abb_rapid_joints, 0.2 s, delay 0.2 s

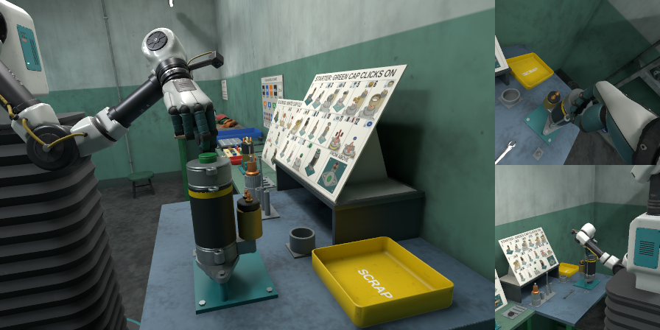R joints 27 10 98 -29 -105 60, 486 -393 249, 7 -4 -100, 26 -96 6, 2, tips 16 37 124, 23 52 125, 6 56 123, -9 40 61, -21 40 55. Torso joints 446. Base. Camera 460 -960 361, 17 95 -25, 98 -20 -7
MoveAbsJ [26.6,10.3,97.5,-29.0,-105.2,60.2], vmax, fine, tool0;
g_MoveTo 2.0;
Set_thumb [15.8,37.3,123.7];
Set_index [22.9,52.4,124.7];
Set_middle [6.3,56.3,123.2];
Set_ring [-9.4,39.8,60.6];
Set_little [-21.1,39.8,54.6];
Set_torso [445.6];
Set_base [0.0,0.0,0.0];

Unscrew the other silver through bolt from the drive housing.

MoveAbsJ [14.4,28.2,113.4,8.1,-90.0,31.4], vmax, fine, tool0;
g_MoveTo 0.0;
Set_thumb [16.1,46.7,120.6];
Set_index [21.8,47.8,123.0];
Set_middle [6.3,55.2,122.7];
Set_ring [-9.4,40.4,57.9];
Set_little [-21.2,40.9,52.3];
